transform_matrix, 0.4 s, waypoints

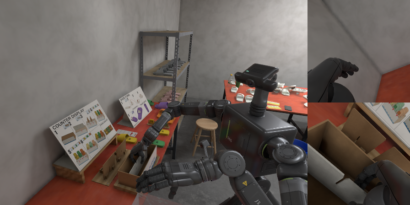R 532 -248 80, -11 6 -99, 91 -39 -12, 26, tips 15 26 125, 23 67 125, 7 68 125, -10 40 66, -22 39 60. L 531 255 426, 57 -6 -82, -82 9 -57, 96, tips 15 12 123, 21 -106 124, 4 -106 125, -13 -107 122, -28 -104 102. Base. Camera 619 619 867, -19 -90 -40, -98 20 2
right matrix: 0.397 0.912 -0.107 0.532 0.918 -0.392 0.063 -0.248 0.015 -0.123 -0.992 0.080; gripper: 0.026; thumb: 0.015 0.026 0.125; index: 0.023 0.067 0.125; middle: 0.007 0.068 0.125; ring: -0.010 0.040 0.066; little: -0.022 0.039 0.060
left matrix: -0.105 -0.816 0.569 0.531 -0.994 0.087 -0.059 0.255 -0.001 -0.572 -0.820 0.426; gripper: 0.096; thumb: 0.015 0.012 0.123; index: 0.021 -0.106 0.124; middle: 0.004 -0.106 0.125; ring: -0.013 -0.107 0.122; little: -0.028 -0.104 0.102
base: 0.000 0.000 0.000

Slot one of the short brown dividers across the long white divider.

right matrix: 0.397 0.912 -0.109 0.532 0.918 -0.392 0.063 -0.256 0.015 -0.125 -0.992 0.143; gripper: 0.027; thumb: 0.015 0.025 0.124; middle: 0.006 0.067 0.125; little: -0.021 0.039 0.060
left matrix: -0.105 -0.816 0.568 0.531 -0.994 0.087 -0.058 0.255 -0.002 -0.571 -0.821 0.426
